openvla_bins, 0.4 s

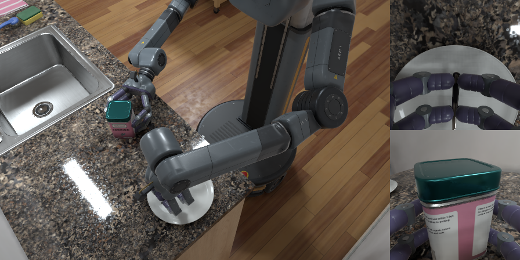R -240 -27 1079, -34 88 -35, -94 -27 22, 70, tips 22 -47 176, 22 42 175, -22 45 175, -22 -45 176. L -72 196 926, 1 58 82, -66 -61 44, 3, tips 22 12 155, 22 -10 156, -22 -11 155, -22 11 155. Camera 902, -2 -58 -82

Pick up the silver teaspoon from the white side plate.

128 128 128 128 128 128 94 128 128 128 128 128 128 128 128 128 128 128 128 103 75 103 130 144 150 0 128 128 128 128 128 128 128 128 128 128 128 128
